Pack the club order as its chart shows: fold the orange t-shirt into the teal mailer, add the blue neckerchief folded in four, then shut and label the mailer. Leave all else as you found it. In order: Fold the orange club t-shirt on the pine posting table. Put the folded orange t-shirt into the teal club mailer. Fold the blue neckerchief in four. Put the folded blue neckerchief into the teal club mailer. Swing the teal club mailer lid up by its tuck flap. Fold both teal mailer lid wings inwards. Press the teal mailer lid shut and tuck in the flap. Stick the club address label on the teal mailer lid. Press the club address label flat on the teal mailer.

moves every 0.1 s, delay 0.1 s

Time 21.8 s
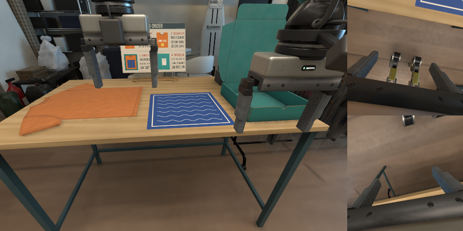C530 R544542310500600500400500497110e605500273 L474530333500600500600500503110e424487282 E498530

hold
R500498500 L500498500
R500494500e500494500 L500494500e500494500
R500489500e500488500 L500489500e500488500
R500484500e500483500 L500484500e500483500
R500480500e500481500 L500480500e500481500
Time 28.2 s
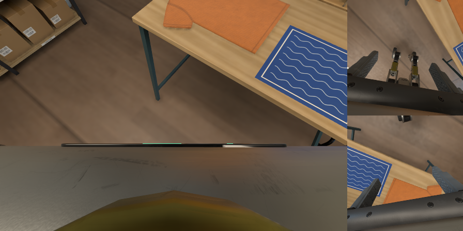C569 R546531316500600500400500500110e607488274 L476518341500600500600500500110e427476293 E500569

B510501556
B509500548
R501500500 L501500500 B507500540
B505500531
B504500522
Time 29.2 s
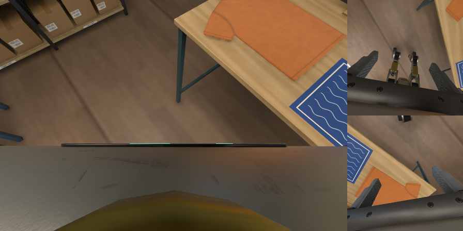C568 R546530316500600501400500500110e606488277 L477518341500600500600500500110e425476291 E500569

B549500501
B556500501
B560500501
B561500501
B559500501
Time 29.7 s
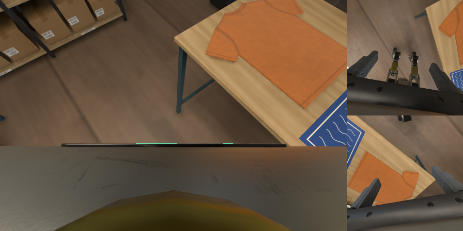C569 R546531316500600500400500500110e606488274 L477518341500600500600500500110e425476289 E500569

B554500501
B546500501
B536500501
B524500500
B511500500
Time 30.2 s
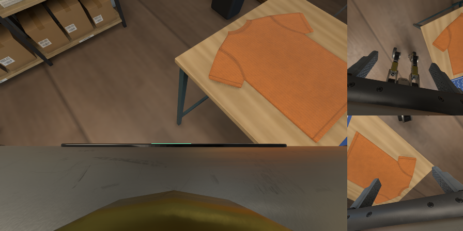C569 R546531316500600500400500500110e606488276 L477518341500600500600500500110e425476290 E500569

B502500496
B500500488
B503500478
B506500468
L501500501 B509500459
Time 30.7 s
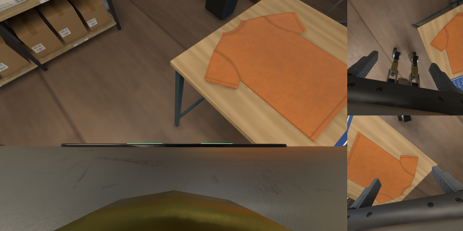C569 R546531316500600500400500500110e606488279 L477518341500600500600500500110e425476291 E500569

R501500499 L502500500 B510500450
B511499443
B512499436
B513499431
B513499426
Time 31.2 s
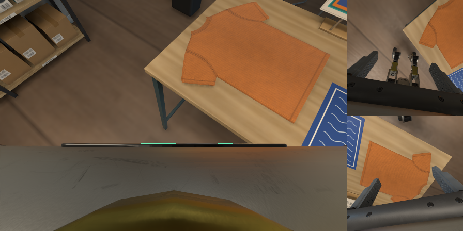C569 R546531316500600500400500500110e605488280 L477518341500600500600500500110e424476289 E500569

B514499423
R501500500 B514499422
B515499422
B514499422
B514499424
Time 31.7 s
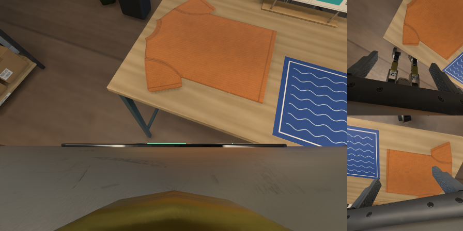C569 R547531316500600500400500500110e607488277 L477518341500600500600500500110e426476292 E500569

B513499428
B512500433
B511500439
B510499446
B509499453
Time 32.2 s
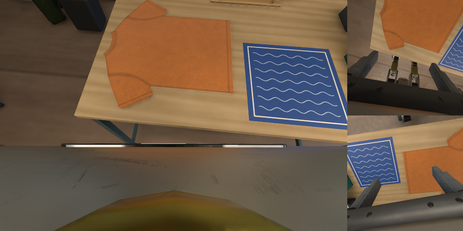C569 R547531316500600500400500500110e605488279 L477518341500600500600500500110e424476290 E500569

R500500500 B507500462
B505500471
B503500481
R499500500 L499500500 B502500491
L498500500
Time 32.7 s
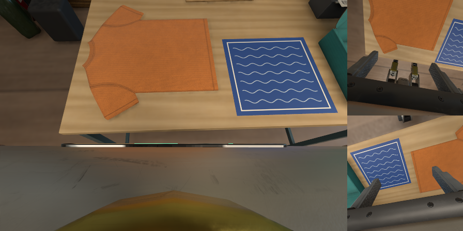C569 R546531316500600500400500500110e606488277 L477518341500600500600500500110e426476292 E500569

hold
hold
hold
hold
hold
E500496
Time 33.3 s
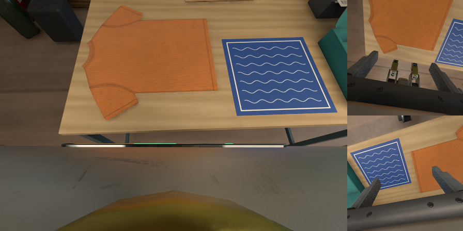C569 R546531316500600500400500500110e606488277 L477518341500600500600500500110e425476292 E500569

E500478
E500452
E500432
E500432
E500453
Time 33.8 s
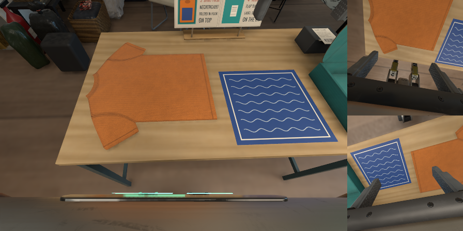C559 R546533313500600500400500500110e606490275 L477520338500600500600500500110e425478289 E500559

hold
hold
hold
hold
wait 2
R498511501500507500495 L495513494500507500495
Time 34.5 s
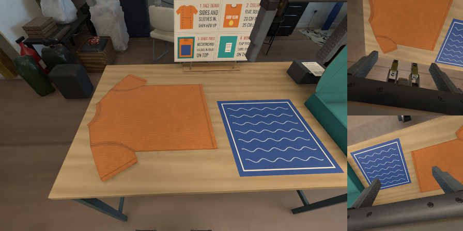C550 R546536311500600500400500500110e606493273 L477523336500600500600500500110e425481287 E500550

R495523502500513500491 L491526487500513500491
R493527503500515500500 L488531485500515500500
R494526503500515500495 L489531486500515500495
R495526503500515500500 L489531486500515500500e479510497
R495526503500516500496e496501506 L489530486500515500496e481509496
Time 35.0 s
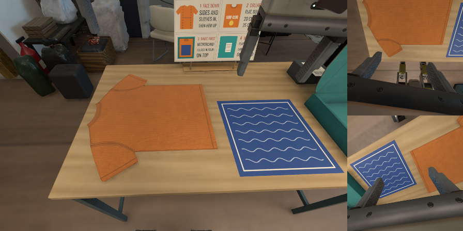C550 R544545312500600500402500519096e606496275 L473534331500600500598500481096e415485287 E500550

R494526503500516500500 L489530485500516500500e481511497
R494526503500515500495 L489531485500516500495e482513498
R494526503500515500500 L489531486499515500500
R494526502500515500495 L490530486499515500495
R494526503500515500500 L490530486500515500500
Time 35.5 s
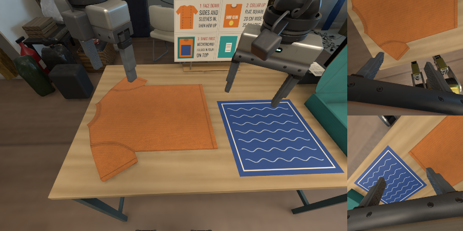C550 R541561314500600500413500549087e603497280 L466553322500600500587500450087e404492285 E500550

R495526503500515500496 L489530485500515500496
R495526503501515500500 L489530485500515500500e487512497
R494526503501515500495 L489531486500515500495e488512497
R494526503500515500500 L489531486500515500500e488514497
R494526503500515501495 L489531486500515500495
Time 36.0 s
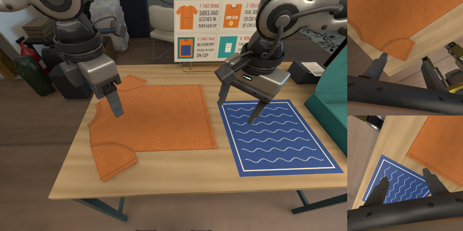C550 R538576316501600500431500572073e600501286 L460570314500600500569500427073e396500284 E500550

R495526503500515500500e491506510 L490530486500515500500
R495526503500516500496e489505511 L490530485500515500496
R494526503500516500500 L489530485500515500500
R494526503500515500495 L489530486500515500495
R494526503500515500500 L489530486500515500500
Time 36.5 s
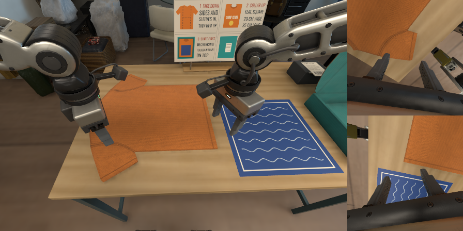C550 R535589317500600500453500588064e594505292 L455585307500600500547500412064e390509282 E500550

R495526503501515500496e493516510 L489530486500515500496e489523495
R495526503501515500500e494518510 L489530486500515500500e489527494
R494526503500515500495e494519509 L489530485500515501495e489527494
R494526503500515500500e492518509 L489531485500516500500e490526492
R495524502500514500500 L490529487500514500500e490526490
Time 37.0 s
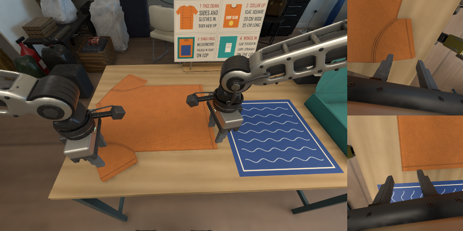C550 R531605319500600500483500599050e589514298 L448604298500600500517500401050e384521279 E500550

R497514501500509500500 L494517492500508500500
R499504500 L498505497
R500500500
hold
R500501501 L500501501
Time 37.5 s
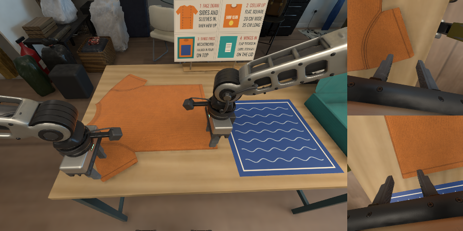C550 R530612319500600500497500600050e587518300 L445612294500600500503500400050e382528277 E500550

R501507503 L499507503
R501513506500500500497e501514502 L499513505500500500497
R501516507 L499516506
R501516507 L499516506
R500516507 L499516505e503511503
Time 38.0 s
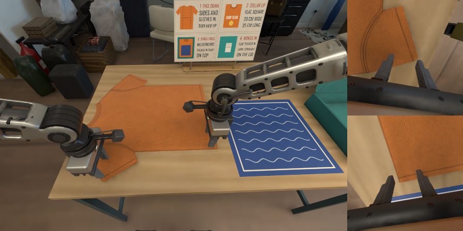C550 R530617322500600500497500600047e587523301 L445617296500600500503500400047e383530278 E500550

R501515507 L499515505e502514501
R501509504 L499508503e499510498
R500502501501500500497 L500502501501500500497
L500500500500500500497
hold
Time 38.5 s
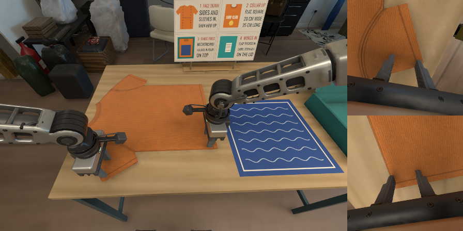C550 R530623324500600500497500600044e585526302 L445623298500600500503500400044e383535279 E500550

hold
hold
R500502500 L500502500
R500504500e503506499 L500504500
R500503500
hold
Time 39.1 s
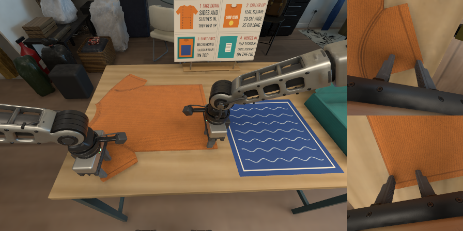C550 R530623324500600500497500600044e585527302 L445623298500600500503500400044e384535279 E500550

hold
hold
R500502500 L500502500
R500503500 L500503500
hold
hold
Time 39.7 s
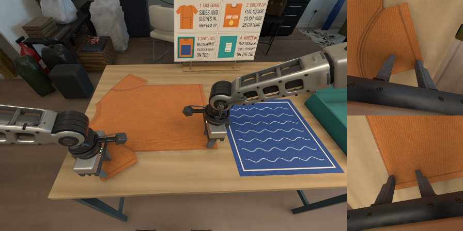C550 R530624324500600500497500600044e585528302 L445624298500600500503500400044e384535279 E500550

hold
R500501500 L500501500
R500502500 L500502500
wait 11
R500501500 L500501500
R500502500 L500502500
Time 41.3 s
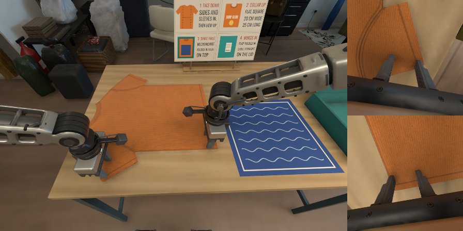C550 R530625324500600500497500600044e585528302 L445625298500600500503500400044e384536279 E500550

R500502500
hold
hold
R500502501499500500496 L500501501500500500496
R500502502499500500490 L500501502500500500490
R500502502 L500501503
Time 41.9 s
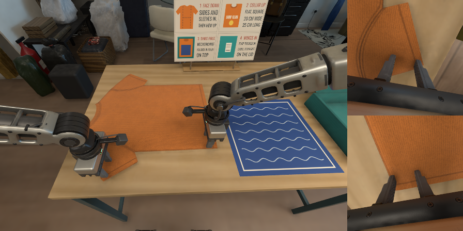C550 R530625325500600500497500600034e585529302 L445625299500600500503500400034e384536280 E500550

R500502502500500500496 L500501503500500500496
R500502503 L500501504
R500502503500500500495 L500501504500500500495
R500502503 L500501504
R500502503500500500495 L500501503500500500495
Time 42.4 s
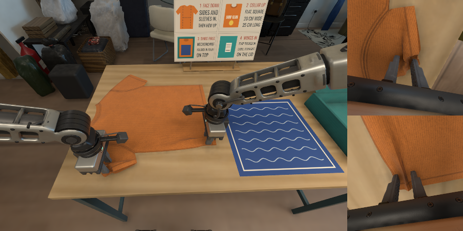C550 R530625326500600500497500600025e585529303 L445625300500600500503500400025e384536280 E500550

R500502503 L500501503
R500501503500500500495 L500501503500500500495
R500502503 L500501504
R500502503500500500495 L499501504501500500495
L499501504
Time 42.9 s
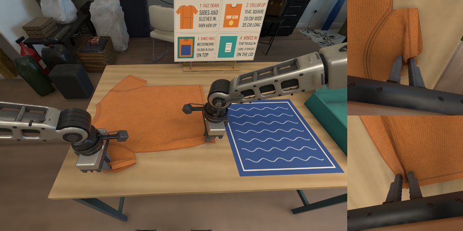C550 R530625327500600500497500600010e585529303 L445625301500600500503500400010e385536281 E500550

R500502503499500500497 L500501503500500500497
R500502503 L500501503
R500502503 L500501503500500500495
R500502503 L500501504
R500502504 L500501504
